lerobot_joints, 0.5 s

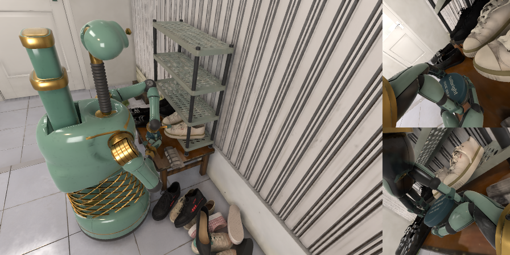R joints 24 13 92 90 -77 28 22, 292 162 342, -3 100 0, 99 3 -13, 38, tips 12 6 105, 18 80 105, 4 32 102. L joints 104 8 54 120 94 97 22, 294 150 368, 13 12 -98, 5 -99 -12, 73, tips 11 5 105, 18 -81 107, 3 -80 106. Torso joints 177. Camera -5 -727 1150, 42 66 -62, 88 -47 9
{"right_j1.pos": 24.0, "right_j2.pos": 13.4, "right_j3.pos": 92.0, "right_j4.pos": 89.7, "right_j5.pos": -77.2, "right_j6.pos": 27.9, "right_j7.pos": 22.1, "right_grip.pos": 47, "right_thumb_x.pos": 12.2, "right_thumb_y.pos": 5.6, "right_thumb_z.pos": 105.1, "right_index_x.pos": 18.1, "right_index_y.pos": 80.3, "right_index_z.pos": 104.7, "right_middle_x.pos": 4.2, "right_middle_y.pos": 31.9, "right_middle_z.pos": 102.2, "left_j1.pos": 103.7, "left_j2.pos": 7.8, "left_j3.pos": 53.7, "left_j4.pos": 119.9, "left_j5.pos": 94.1, "left_j6.pos": 97.1, "left_j7.pos": 22.0, "left_grip.pos": 91, "left_thumb_x.pos": 11.4, "left_thumb_y.pos": 5.5, "left_thumb_z.pos": 104.5, "left_index_x.pos": 18.2, "left_index_y.pos": -80.8, "left_index_z.pos": 106.5, "left_middle_x.pos": 3.4, "left_middle_y.pos": -79.7, "left_middle_z.pos": 106.1, "t1.pos": 177.4}

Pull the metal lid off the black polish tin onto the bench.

{"right_j1.pos": 24.0, "right_j2.pos": 13.5, "right_j3.pos": 91.8, "right_j4.pos": 89.6, "right_j5.pos": -76.3, "right_j6.pos": 28.0, "right_j7.pos": 20.5, "right_grip.pos": 29, "right_thumb_x.pos": 17.2, "right_thumb_y.pos": 42.6, "right_thumb_z.pos": 99.1, "right_index_x.pos": 16.5, "right_index_y.pos": 51.0, "right_index_z.pos": 104.1, "right_middle_x.pos": 4.2, "right_middle_y.pos": 32.4, "right_middle_z.pos": 102.6, "left_j1.pos": 107.8, "left_j2.pos": 9.9, "left_j3.pos": 52.5, "left_j4.pos": 123.1, "left_j5.pos": 95.0, "left_j6.pos": 95.7, "left_j7.pos": 20.5, "left_grip.pos": 72, "left_thumb_x.pos": 14.2, "left_thumb_y.pos": -36.5, "left_thumb_z.pos": 103.5, "left_index_x.pos": 16.2, "left_index_y.pos": -48.9, "left_index_z.pos": 105.4, "left_middle_x.pos": 4.5, "left_middle_y.pos": -59.5, "left_middle_z.pos": 103.4, "t1.pos": 178.7}
